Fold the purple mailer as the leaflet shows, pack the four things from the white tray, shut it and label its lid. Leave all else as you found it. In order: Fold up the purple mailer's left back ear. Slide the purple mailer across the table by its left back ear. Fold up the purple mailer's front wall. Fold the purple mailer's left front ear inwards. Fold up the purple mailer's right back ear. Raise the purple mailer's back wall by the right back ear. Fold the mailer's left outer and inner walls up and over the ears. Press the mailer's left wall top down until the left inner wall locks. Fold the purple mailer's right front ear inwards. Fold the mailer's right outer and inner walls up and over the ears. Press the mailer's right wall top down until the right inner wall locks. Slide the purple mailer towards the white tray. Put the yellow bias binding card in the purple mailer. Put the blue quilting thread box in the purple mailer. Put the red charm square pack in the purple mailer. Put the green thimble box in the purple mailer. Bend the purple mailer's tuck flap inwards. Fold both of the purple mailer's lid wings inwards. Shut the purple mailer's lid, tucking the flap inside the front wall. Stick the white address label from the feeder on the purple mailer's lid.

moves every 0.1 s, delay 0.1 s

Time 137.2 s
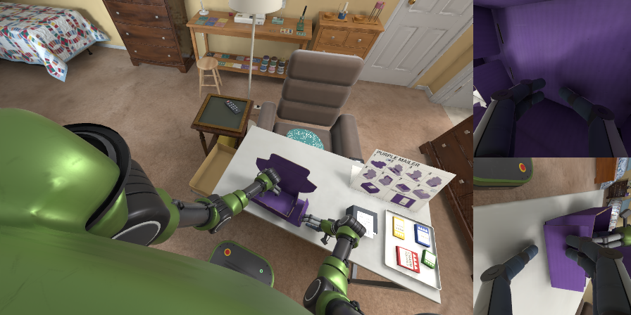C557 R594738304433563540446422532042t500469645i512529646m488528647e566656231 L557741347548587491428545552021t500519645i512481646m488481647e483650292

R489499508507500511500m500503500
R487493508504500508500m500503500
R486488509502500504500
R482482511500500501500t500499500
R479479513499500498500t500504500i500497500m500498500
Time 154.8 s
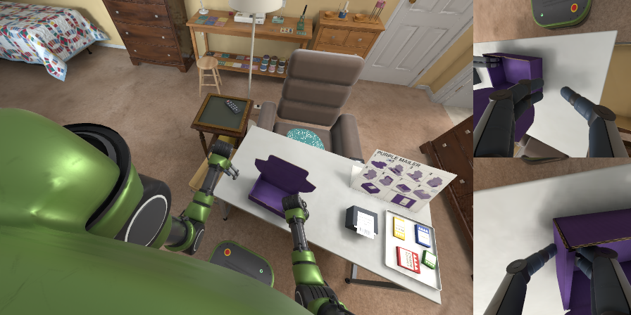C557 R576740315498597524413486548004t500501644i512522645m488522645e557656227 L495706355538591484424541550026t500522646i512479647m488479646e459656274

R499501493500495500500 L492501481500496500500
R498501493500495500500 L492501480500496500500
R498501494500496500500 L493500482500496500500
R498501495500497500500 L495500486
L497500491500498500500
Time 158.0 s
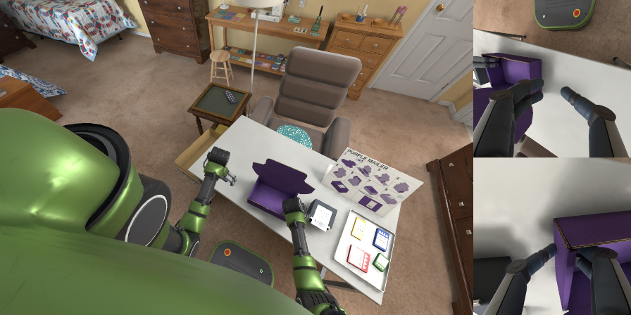C557 R576740312497597524410487542004t500501644i512522645m488522645e558656224 L492706347539591486420541545026t500522646i512479647m488479646e457656265

hold
hold
hold
R500500499t500510495i500491497m500491497
Rt500501500i500499500m500499500
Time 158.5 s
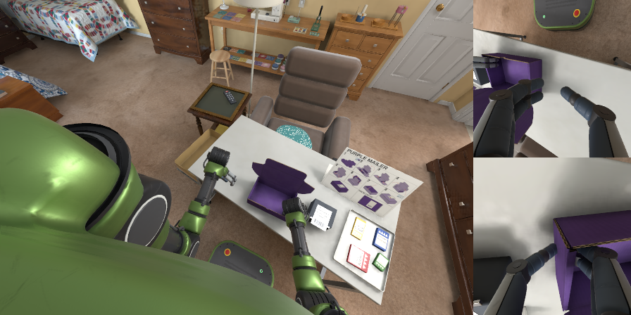C557 R576740312496597524410486542004t500501644i512522645m488522645e557656224 L492706347539591487420541545026t500522646i512479647m488479646e456656265

Rt500499500i500501500m500501500
Rt500497500i500502500m500502500
Rt500496500i500503500m500503500
Rt500497500
R500499500i500502500m500502500
Rt500491500i500501500m500501500
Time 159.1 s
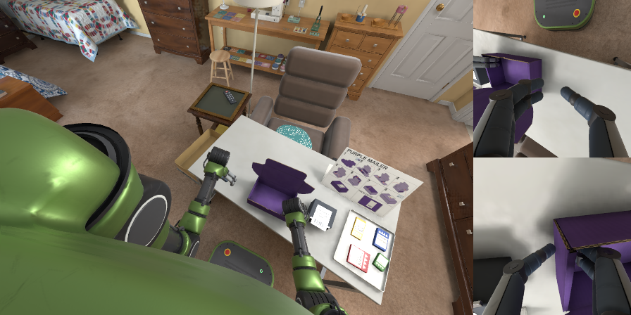C557 R576740312497597524410486542012t500497644i512526646m488526646e557656224 L491706347539591487420541545026t500522646i512479647m488479646e456656265

Rt500486501i500499501m500499501
Rt500486501i500497501m500497501
Ri500495501m500495501
Ri500493500m500494500
Ri500494500m500494500
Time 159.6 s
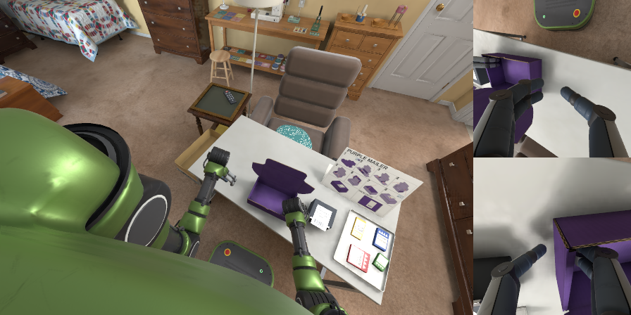C557 R576740312497597524410486542025t500482645i512525647m488524647e557656224 L491706347539591487420541545026t500522646i512479647m488479646e456656265

hold
Rm500497500
R499497499 L500499499
R499489499i500499500 L500495499
R500478499 L500492499
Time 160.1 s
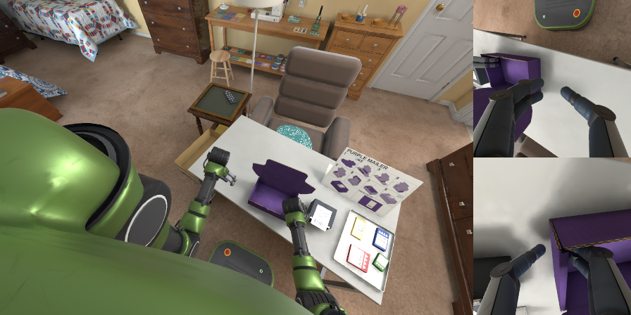C557 R576739312497597524410486542021t500481645i512519647m488518647e557656224 L491706347539591486420541545026t500522646i512479647m488479646e456656265

R500465499 L500489499
R500455499 L500488499
R500449499 L500487499
R500446499 L500487499
R500442499 L500490499
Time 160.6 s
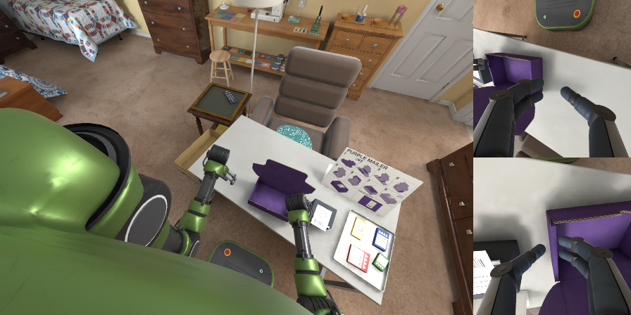C557 R576726312497597524410486542020t500481645i512518647m488518647e557656221 L492702347539591487420541545026t500522646i512479647m488479646e456656265

R500437500
R500430500
R499430499
R499449499
R499472499
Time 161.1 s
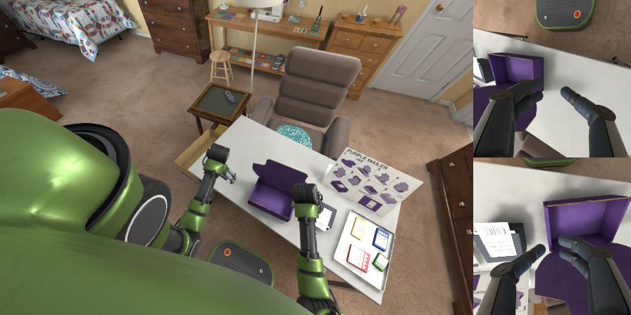C557 R576698312497597525410486542020t500481645i512518647m488518647e557656221 L492700347539591487420541545026t500522646i512479647m488479646e457656266

hold
hold
R500499499
hold
R500502499 L499502499
R500508499e500509500 L499508499e500509500
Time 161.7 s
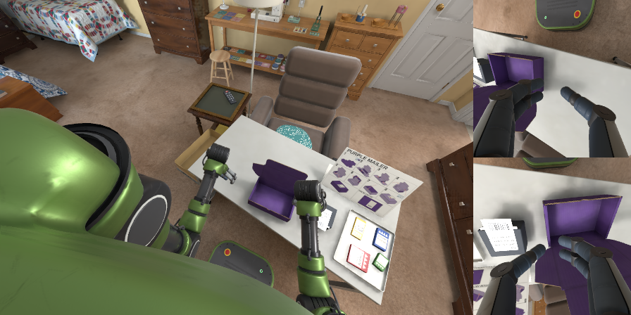C557 R576694312497597524410486542020t500481645i512518647m488518647e557656222 L492700347539591487420541545026t500522646i512479647m488479646e457656266

R500517499e500518500 L500518499e500518500
R500527499e500525500 L500527499e500525500
R500532499e500527499 L500532499e500527500
R500532499e500527499 L500531499e500527500
R500528499e500527499 L500528499e500527500
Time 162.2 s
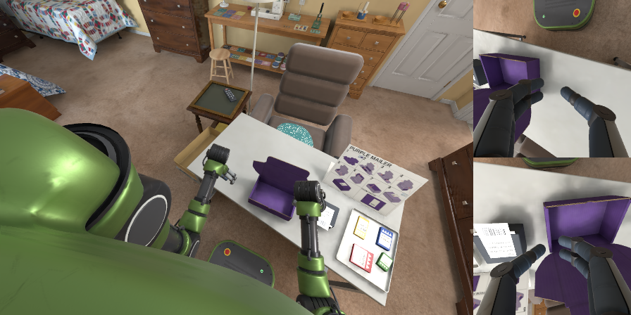C557 R576695312497597524410486542020t500481645i512518647m488518647e557655222 L491701347539591486420541545026t500522646i512479647m488479646e456655266

R500526499e500527500 L500526499e500527500
R500525499e500527500 L500526499e500527501
R500523499e500527501 L500523499e500527501
R500517499e500524502 L500517499e501524501
hold
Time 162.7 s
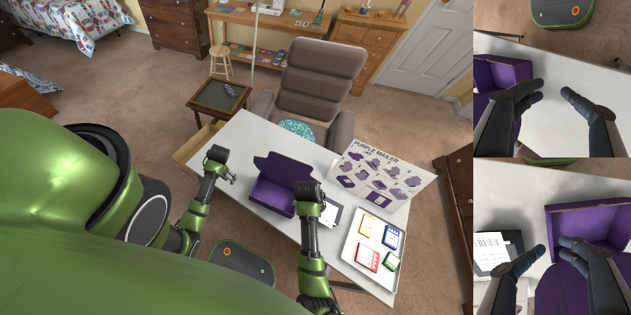C557 R576695312497597524410486542020t500481645i512518647m488518647e557655222 L492701347539591486420541545026t500522646i512479647m488479646e456655266

hold
hold
hold
R525500496500503499500t500495500i500504500m500504500
R550499492500506499500t500487500i500513500m500513500
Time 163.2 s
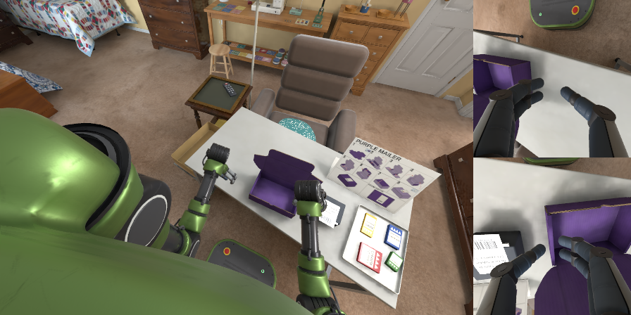C557 R576694312497597524410486542020t500481645i512518647m488518647e557656222 L492700347539591487420541545026t500522646i512479647m488479646e457656266

R571498489501509498500t500479500i500520500m500521500
R578497486500509497500t500480500i500521500m500521500
R580497484500509496500i500514500
R580496482499508495500
R580496479498507495500
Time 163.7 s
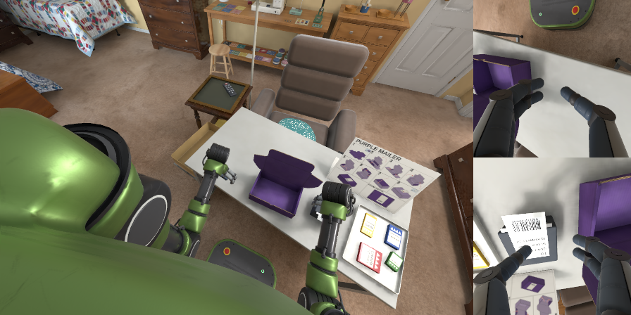C557 R604693308502597524415488551066t500458645i512541647m488541647e558656224 L492700347539591487420541545026t500522646i512479647m488479646e456656266

R580496478497506494500
R580500479496504495500
R580505482494503497500
R580513485491502499500
R580519489488501502500
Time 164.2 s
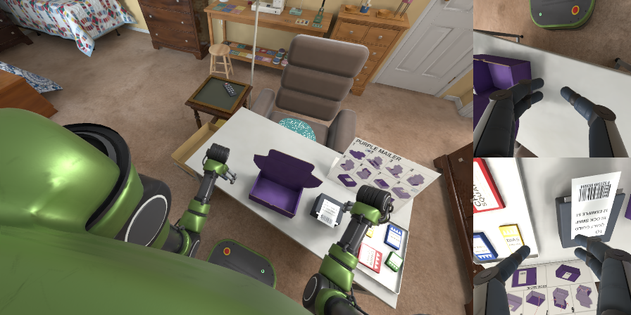C557 R636694301507598519418495557069t500457645i512542647m488543647e565656232 L492700347539591487420541545026t500522646i512479647m488479646e456656266

R579523491485499505500
R575523492485498507500
R554516493489498506500
R531508495
hold
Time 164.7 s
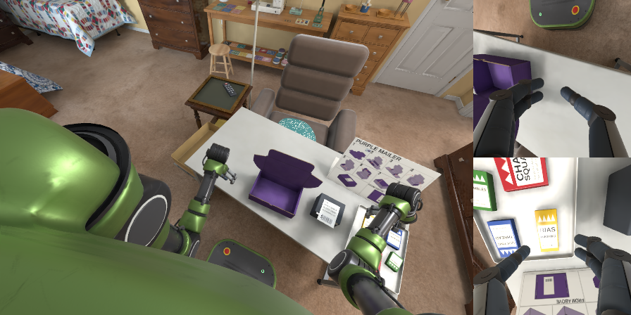C557 R662702297500600503418499557069t500457645i512542647m488543647e584648247 L491700347539591487420541545026t500522646i512479647m488479646e456656265

R502499499499500499500 L498499499
hold
hold
hold
hold
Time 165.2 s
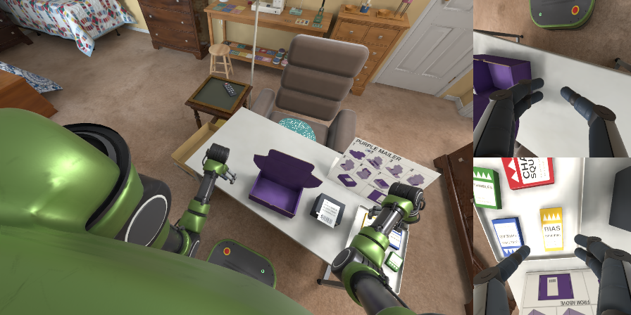C557 R666702297500600500417500556069t500457645i512542647m488543647e587647248 L491700347539591487420541545026t500522646i512479647m488479646e456656266

hold
R500499500
hold
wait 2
R496516499
R494532499500501500500
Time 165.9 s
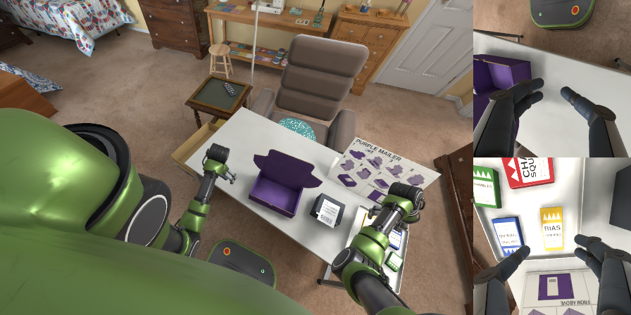C557 R666703297500600500417500556069t500457645i512542647m488543647e587647249 L491700347539591487420541545026t500522646i512479647m488479646e456656266

R494545498
R496546499
R498539499
R499530500
R499518500
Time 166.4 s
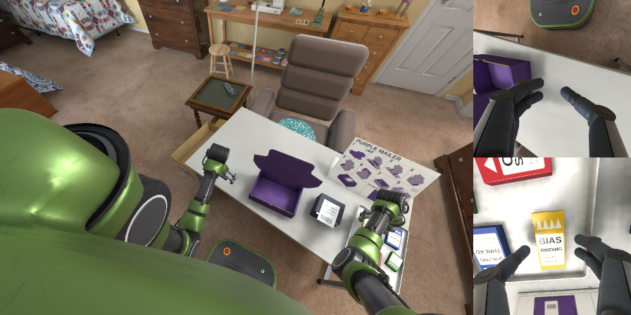C557 R664719297500600500418500557069t500457645i512542647m488543647e587647249 L491700347539591487420541545026t500522646i512479647m488479646e456656266

hold
R499502499
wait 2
Rt500504500i500496500m500496500
Rt500505500i500495500m500495500
Rt500505500
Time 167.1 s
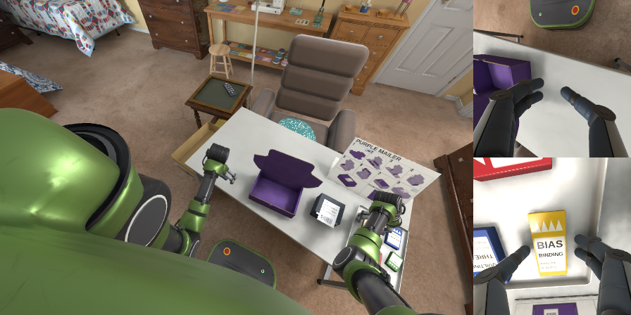C557 R664722297500600500418499557068t500457645i512542647m488542647e588646250 L491700347539591487420541545026t500522646i512479647m488479646e456656266

Rt500505500i500495500m500495500
Rt500505500i500495500m500495500
Rt500505500i500495500m500495500
Rt500505500i500495500m500495500
Rt500505500i500495500m500495500
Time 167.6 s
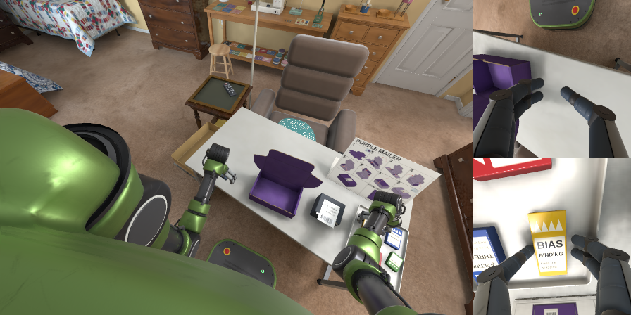C557 R664722297500600500418500557056t500464645i512537647m488536646e588646250 L491700347539591487420541545026t500522646i512479647m488479646e456656266

Rt500505500i500495500m500495500
Rt500505500i500495500m500495500
Rt500501500i500495500m500499500
Rt500501500i500499500
Rt500506498i500496499m500496499
Rt500511498i500493499m500492499
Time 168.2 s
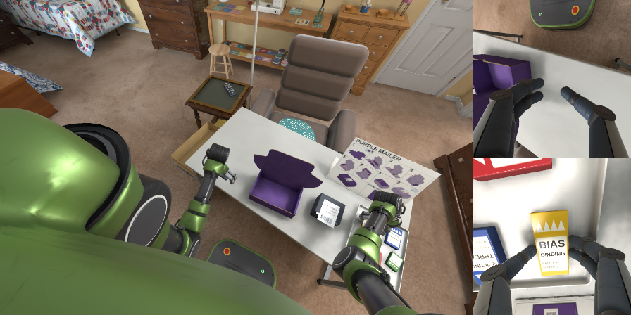C557 R665722297500600500418500557048t500468646i512533647m488533647e588646250 L491700347539591487420541545026t500522646i512479647m488479646e456656266

Rt500514496i500490498m500489498
R499495498t500513497
R499488498i500489498m500488498
R499474499
R497460500501500499500
R483450502507501494500
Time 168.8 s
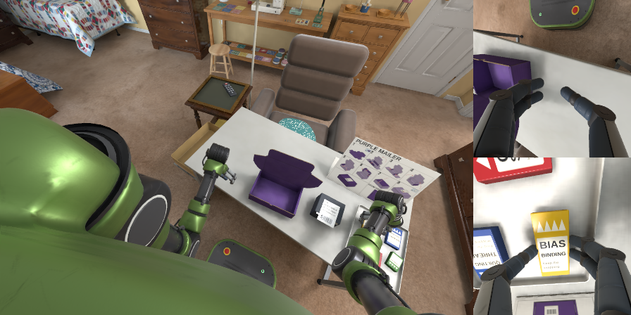C557 R664719297500600500418500557045t500470645i512532646m488532646e587647249 L491700347539591487420541545026t500522646i512479647m488479646e456656266

R466445503514502489500
R447449503517502488500
R432455504517501489500
R423466506515499493500
R418476508512496497500
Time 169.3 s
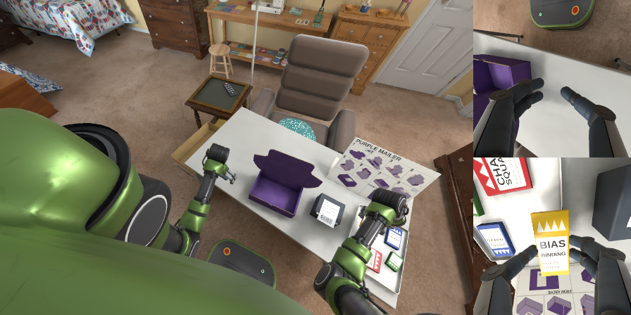C557 R654701298511598514419501559045t500470645i512532646m488532646e571654237 L491700347539591487420541545026t500522646i512479647m488479646e456656265

R416485511509494500500
R415491512507492502500
R415495512505490503500
R414497510504489504500
R414499509503488505500
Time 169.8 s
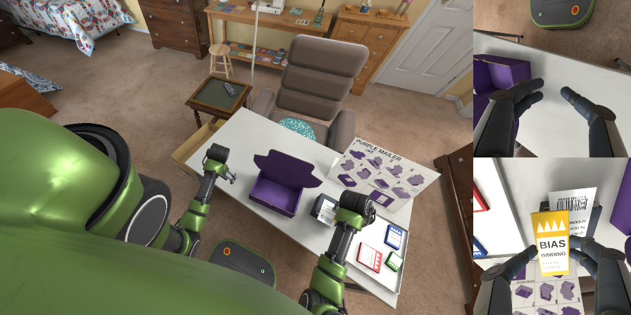C557 R618693303512595529415495552045t500470645i512532646m488532646e557656221 L491700347539591487420541545026t500522646i512479647m488479646e456656266

R414500509502488505500
R415502514501488505500
R417504520500489505500
R422507531499490505500
R426510541498492505500
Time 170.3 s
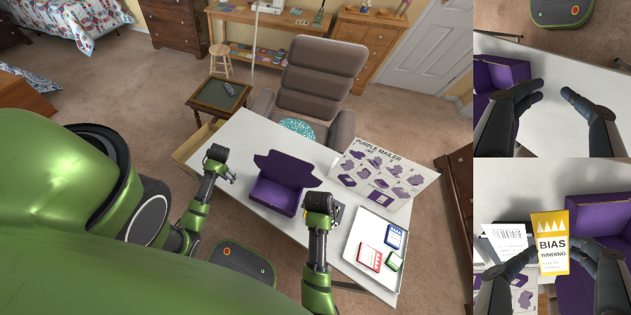C557 R584693309503594533408490538045t500470645i512532646m488532646e556656214 L492700347539591487420541545026t500522646i512479647m488479646e457656266

R430510550497494504500
R433508555497495504500
R435504558496496503500
R437499558496497502500
R452497545497498501500
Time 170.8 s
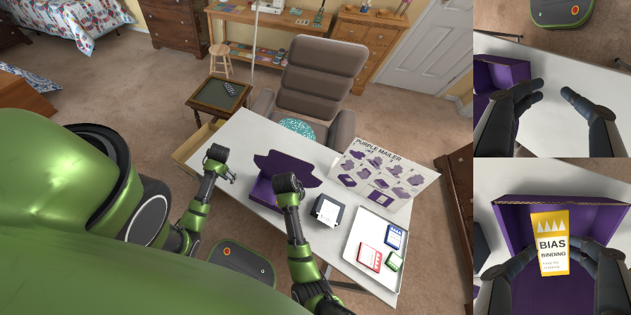C557 R556697328496596529406487530045t500470645i512532646m488532646e555656233 L492700347539591487420541545026t500522646i512479647m488479646e457656266

R471497526
hold
hold
hold
R500499499
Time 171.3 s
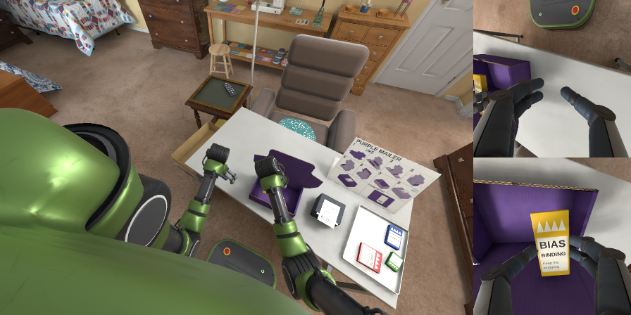C557 R544696339495596526405487529045t500470645i512532646m488532646e551653247 L492700347539591486420541545026t500522646i512479647m488479646e457656265

hold
R500501499499500500500
R500518502492505500500
R500540505483512499500
R500558506479514498500
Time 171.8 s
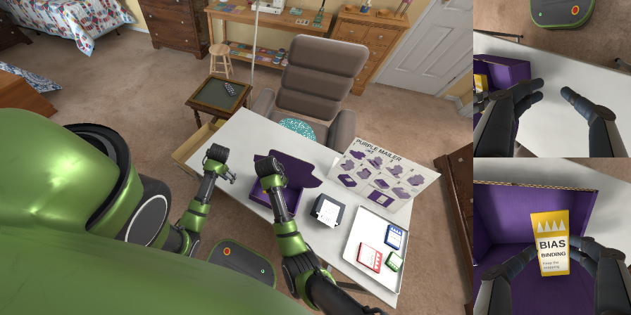C557 R544697339495597524406487530045t500470645i512532646m488532646e551652248 L492700347539591487420541545026t500522646i512479647m488479646e457656266

R500565504479512497500
R501555501485507498500
R501539498
R501522497
hold
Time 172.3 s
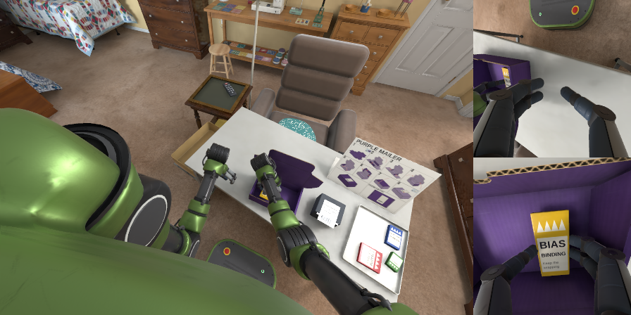C557 R544720340499600500411499545045t500470645i512532646m488532646e547644265 L492700346539591486420541545026t500522646i512479647m488479646e457656265

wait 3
Rt500510498i500491498m500490498
Rt500504499i500496499m500496499
Rt500499500i500501500m500501500
Rt500498500i500502500m500502500
Rt500497500i500503500m500503500
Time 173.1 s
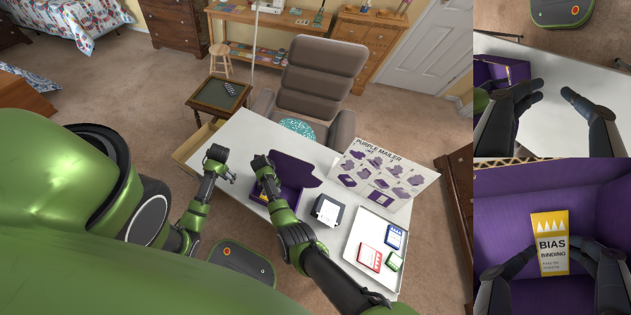C557 R544722341499600500411499545048t500468645i512534646m488533646e547644267 L492700347539591486420541545026t500522646i512479647m488479646e457656265

Rt500496500i500504500m500504500
Rt500493500i500506500m500506500
Rt500492500i500506500m500506500
Rt500493501m500506501
Rt500495501i500504501
Ri500501501m500504501
